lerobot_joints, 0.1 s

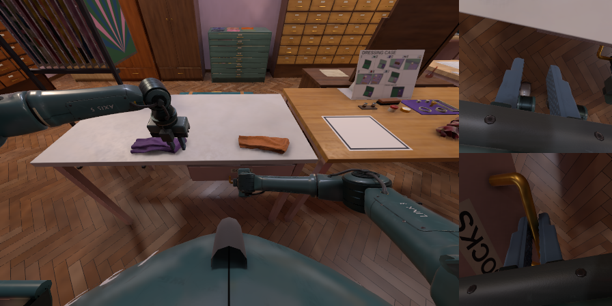R joints 57 20 -98 84 -157 63 -4, 520 -60 688, 56 0 -83, -83 -1 -56, 10. L joints 95 41 -99 97 -95 78 -124, 516 183 924, 17 0 -99, -1 -100 0, 28. Torso joints 365. Base. Head 0 45. Camera 111 0 1295, 71 0 -71, 0 -100 0
{"right_j1.pos": 57.3, "right_j2.pos": 20.3, "right_j3.pos": -98.0, "right_j4.pos": 84.0, "right_j5.pos": -156.9, "right_j6.pos": 62.5, "right_j7.pos": -3.9, "right_grip.pos": 9, "left_j1.pos": 95.5, "left_j2.pos": 41.2, "left_j3.pos": -99.3, "left_j4.pos": 97.5, "left_j5.pos": -94.9, "left_j6.pos": 78.4, "left_j7.pos": -123.6, "left_grip.pos": 25, "t1.pos": 364.8, "forward.pos": 0.0, "left.pos": 0.0, "turn_left.pos": 0.0, "pan.pos": -0.1, "tilt.pos": 45.1}

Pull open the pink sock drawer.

{"right_j1.pos": 56.5, "right_j2.pos": 21.8, "right_j3.pos": -98.8, "right_j4.pos": 89.5, "right_j5.pos": -157.4, "right_j6.pos": 66.2, "right_j7.pos": -1.2, "right_grip.pos": 0, "left_j1.pos": 95.6, "left_j2.pos": 41.2, "left_j3.pos": -99.3, "left_j4.pos": 97.6, "left_j5.pos": -94.8, "left_j6.pos": 78.5, "left_j7.pos": -123.6, "left_grip.pos": 25, "t1.pos": 364.2, "forward.pos": 0.0, "left.pos": 0.0, "turn_left.pos": 0.0, "pan.pos": -0.1, "tilt.pos": 45.1}
